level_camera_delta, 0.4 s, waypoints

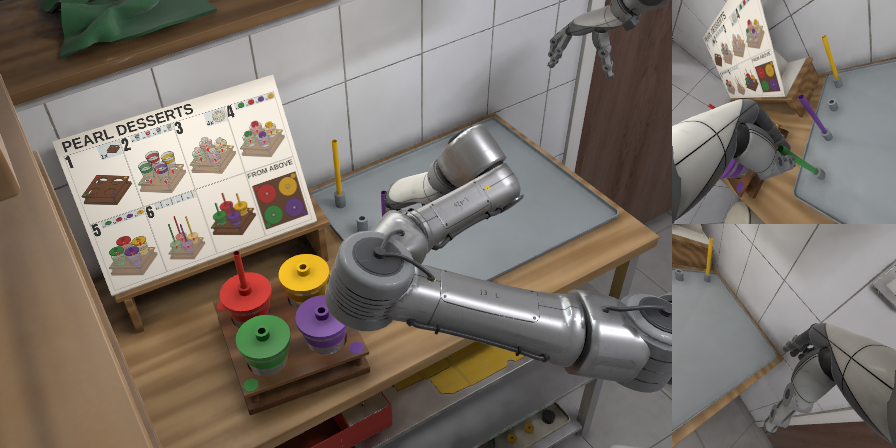R 456 865 1378, 0 100 0, -80 0 60, 104, tips 9 -10 133, 25 112 135, 6 113 135, -11 113 131. L 63 943 992, -1 100 0, 96 1 -29, 1, tips 16 -37 134, 17 -61 136, 7 -47 79, -11 -44 70. Base. Camera 1112, -5 68 73, 100 8 0

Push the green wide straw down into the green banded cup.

Rr500500500 L500477500500500500499t501490497i501509497m501500495r500500495 B500500500
